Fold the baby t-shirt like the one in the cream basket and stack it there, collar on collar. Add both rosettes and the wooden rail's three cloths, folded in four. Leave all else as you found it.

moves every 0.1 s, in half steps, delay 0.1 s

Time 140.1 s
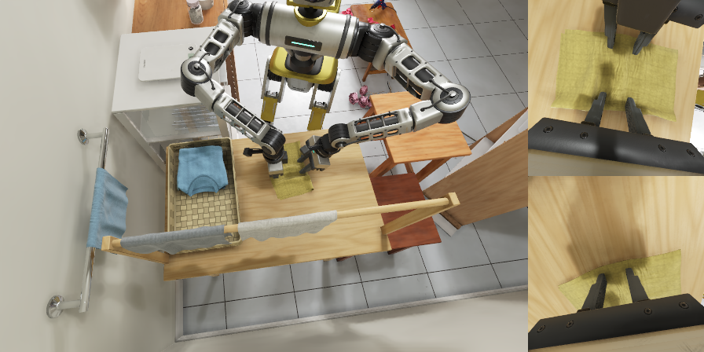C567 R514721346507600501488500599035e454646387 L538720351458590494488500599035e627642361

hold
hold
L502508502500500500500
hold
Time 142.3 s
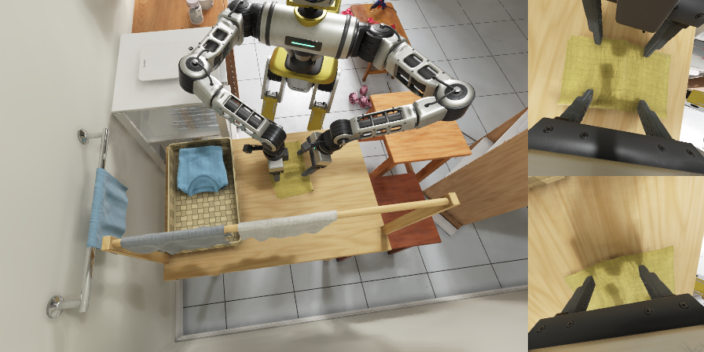C567 R514716347507600501488500599078e454644388 L538716351458590495488500599078e628640362

R502522502 L500522502
R500522502 L502520500
R500518500 L502516500
R502512500 L500512500
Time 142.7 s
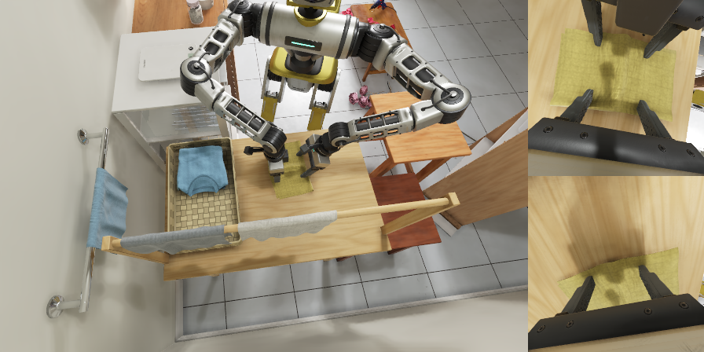C567 R514721347507600501488500599078e454646387 L538720352458590495488500599078e627643361

hold
hold
R500508500500500500495 L500510500500500498495
hold
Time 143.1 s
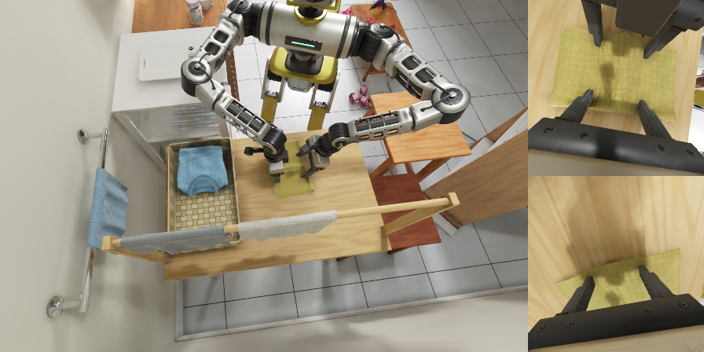C567 R514721347507600501488500599078e455646387 L538720352457590495488500599078e628643361

hold
hold
R500508500500500500495 L502510500500500498495
hold
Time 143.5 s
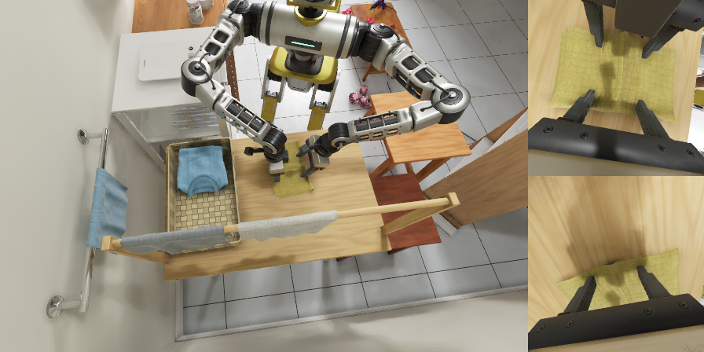C567 R514721347506600501488500599068e455646387 L538720352458590495488500599068e627643361

L502510500500500498497
L502510500500500498490
R500508500500500498495 L502510498500500498497
hold
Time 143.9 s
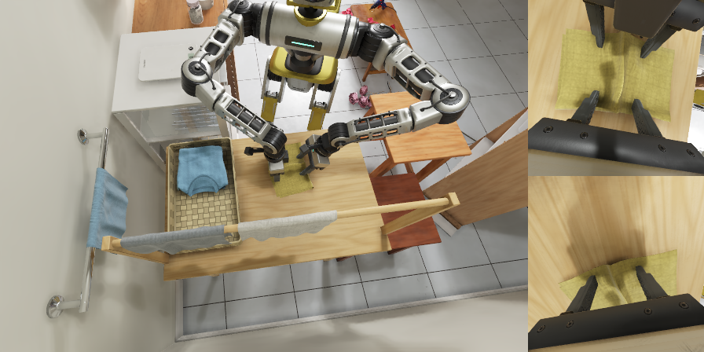C567 R514721347506600501488500599063e455646387 L538720352458590495488500599059e627643361

hold
L502510500
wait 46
R500508500500500500495 L502510500500500500496
hold
hold
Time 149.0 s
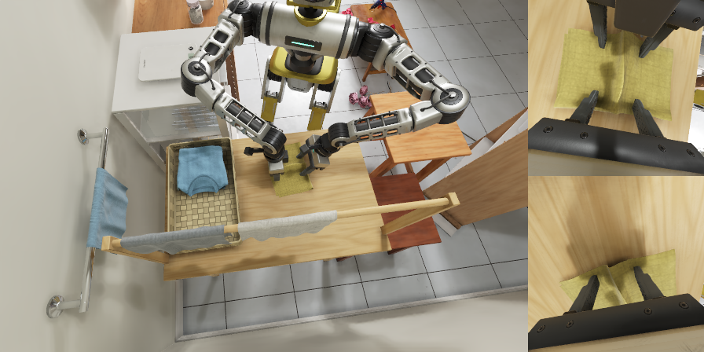C567 R514721347507600501488500599058e455647387 L538720352457590495488500599059e627643361

R500508500500500500497 L502510498500498498497
hold
L502510498500500498500
R500508500500500500497 L502510500500500498497
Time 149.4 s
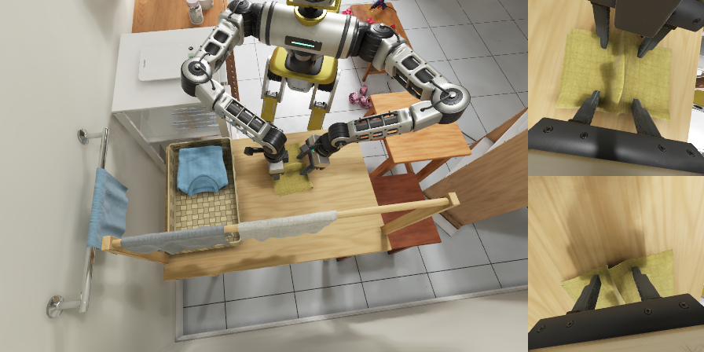C567 R514721347507600501488500599056e455647387 L538720352457590495488500599056e627643361

hold
hold
hold
R500508500500498500495 L502510500500500498495
hold
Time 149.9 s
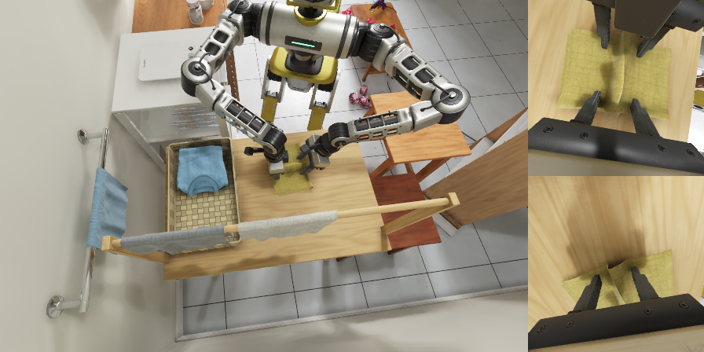C567 R514721347507600501488500599053e455647387 L538720352457590495488500599053e627643361

hold
hold
R500508500500500500495 L502510498500500498495
hold
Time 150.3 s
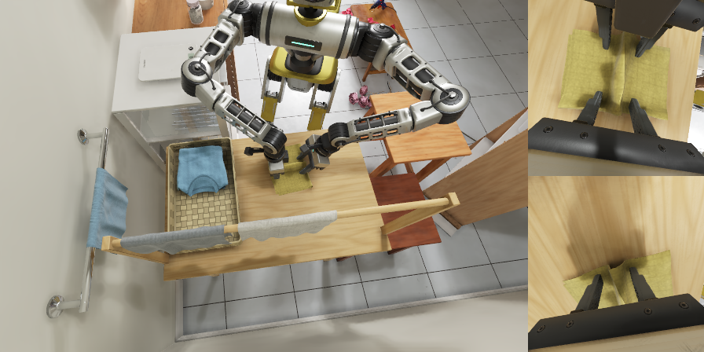C567 R514721347507600501488500599043e455647387 L538720352457590495488500599043e627643361

hold
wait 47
R500508500500500500495 L502510498500500498495
hold
L502510498500500498497
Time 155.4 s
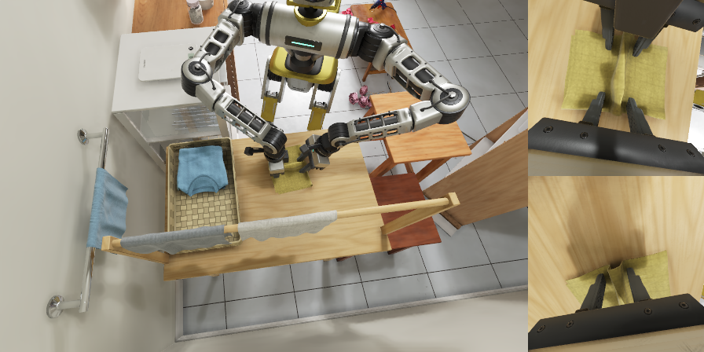C567 R514721347506600501488500599038e455646387 L538720352458590495488500599039e627643361

hold
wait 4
L502510500500500498503
hold
L502510500500500498497
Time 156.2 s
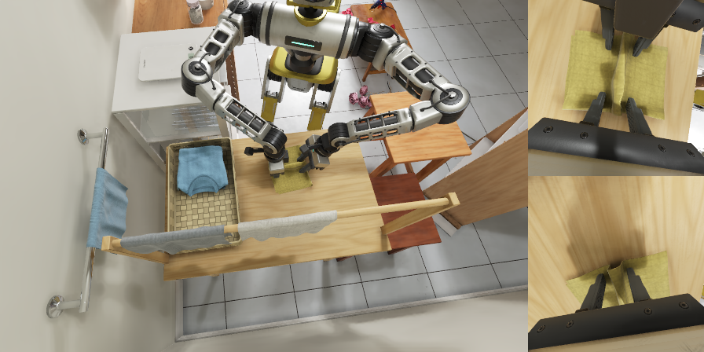C567 R515721347506600501488500599038e455646387 L538720352458590495488500599039e627643361

hold
hold
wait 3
L502510498500500498503
hold
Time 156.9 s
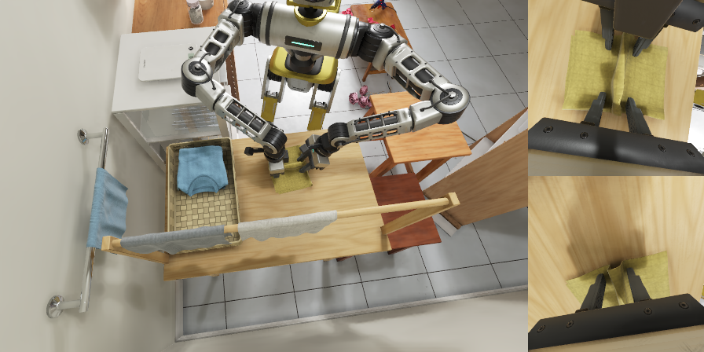C567 R515721347506600501488500599038e455646387 L538720352458590495488500599036e627643361

hold
L502510500502500500497
hold
L504510501500498498500
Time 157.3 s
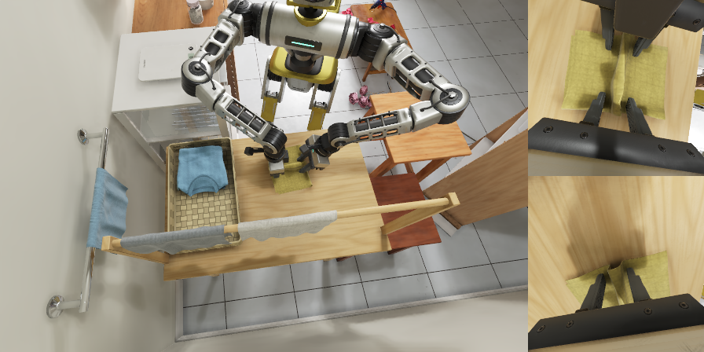C567 R514721347506600501488500599038e455646387 L538720352457590495488500599036e627643361

hold
hold
hold
L502510500500500498503
hold
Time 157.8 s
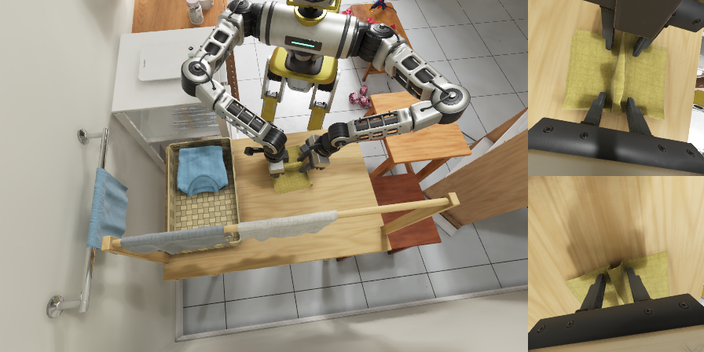C567 R514721347506600501488500599038e455646387 L538720352457590495488500599036e627643361

hold
L502510500502500498497
hold
L502510500500500498500
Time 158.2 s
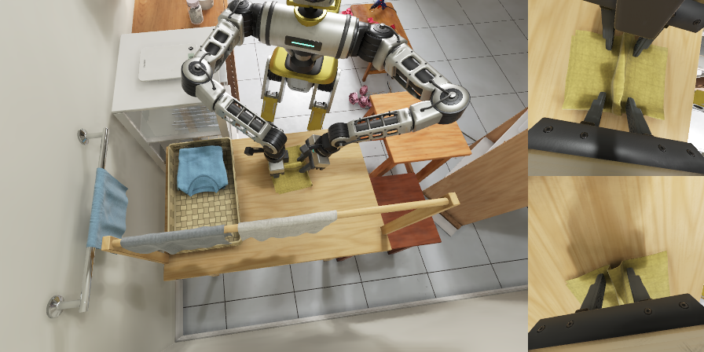C567 R515721347506600501488500599038e455646387 L538720352457590495488500599036e627643361

hold
hold
hold
L502510500500500498503
hold
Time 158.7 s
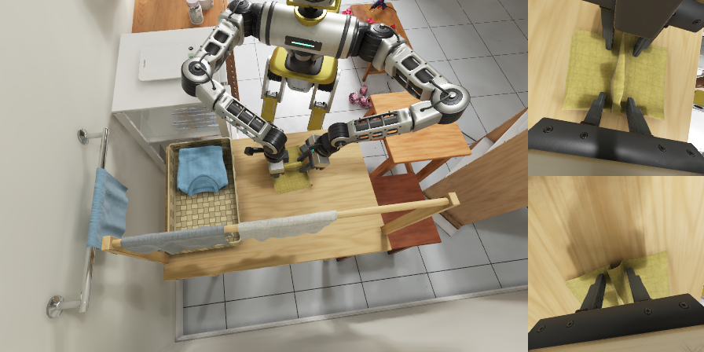C567 R515721347506600501488500599038e455646387 L538720352457590495488500599037e627643361

L502510500500500498497
hold
hold
hold
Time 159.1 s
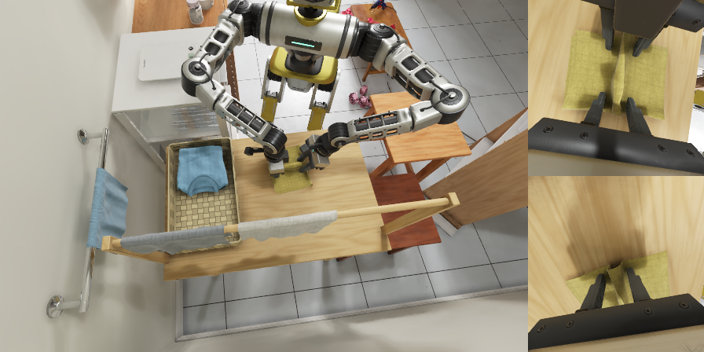C567 R515721347506600501488500599038e455646387 L538720352458590495488500599036e627643361

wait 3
L504510501502500498503
hold
L502510500500500498500
L502510498500500498497
hold
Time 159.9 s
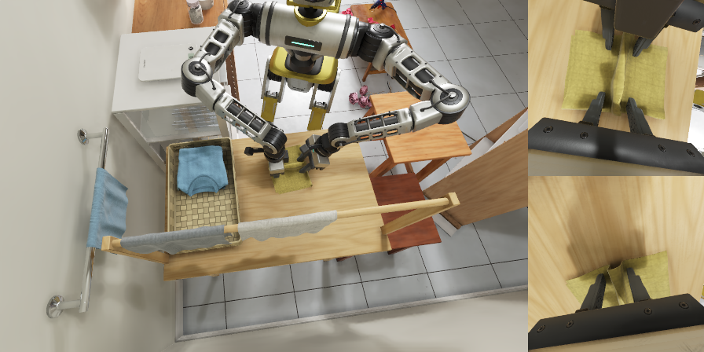C567 R515721347506600501488500599038e455646387 L538720352457590495488500599039e627643361

hold
hold
R500508500500500498495 L502510500500500498497
hold
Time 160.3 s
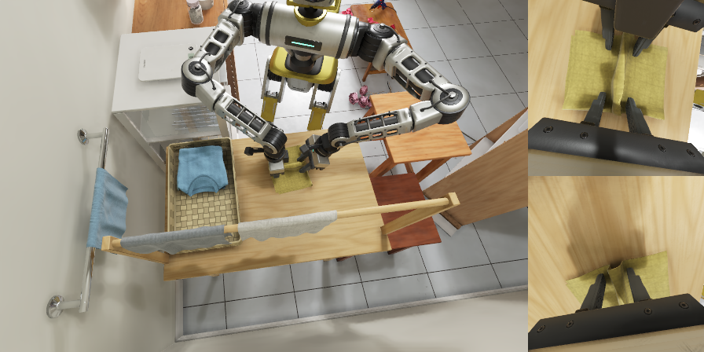C567 R515721347506600501488500599037e455646387 L538720352458590495488500599033e627643361

R500508500500500500497
R500508500500500500490
R500508500500500500497 L502510500500498498495
hold
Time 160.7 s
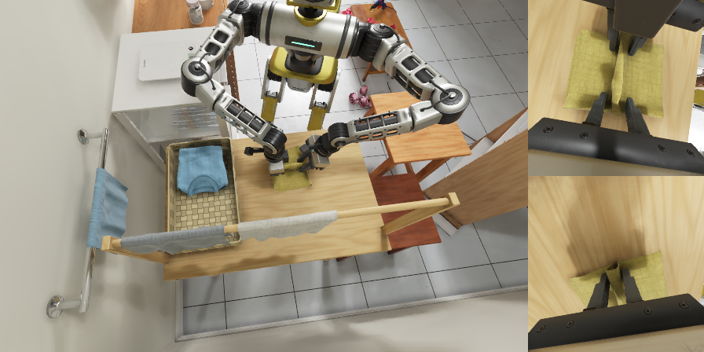C567 R515721347507600501488500599024e455647387 L538720352458590495488500599028e627643361

hold
hold
R500508500500500500496 L502510500502500500495
hold
R500508500500500500497 L502510498500500498500
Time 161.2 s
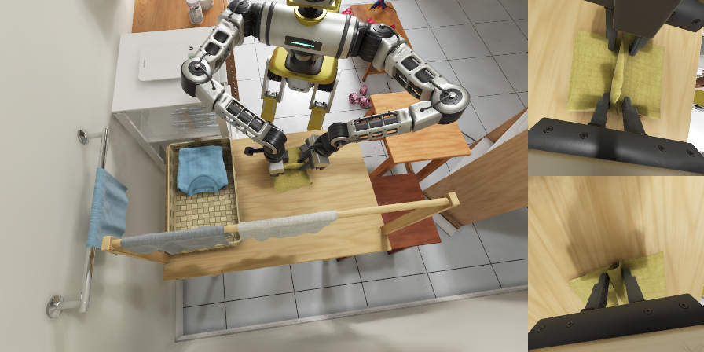C567 R515721347507600501488500599024e455647387 L538720352457590495488500599023e627643361

hold
hold
L502510498500500498497
L502510498500500498490
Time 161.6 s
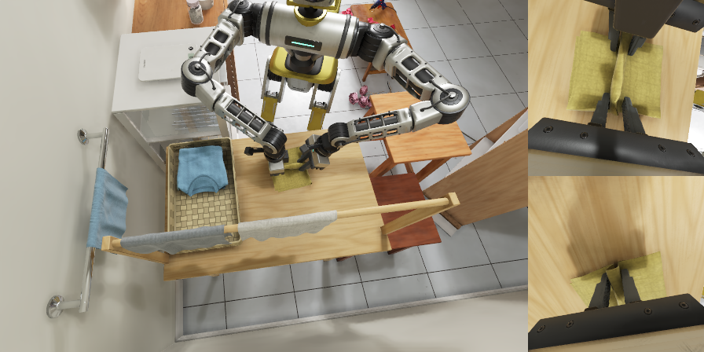C567 R515721347507600501488500599021e455646387 L538720352458590495488500599023e627643361

hold
R500508500500500500503 L502510500500500498509
hold
hold
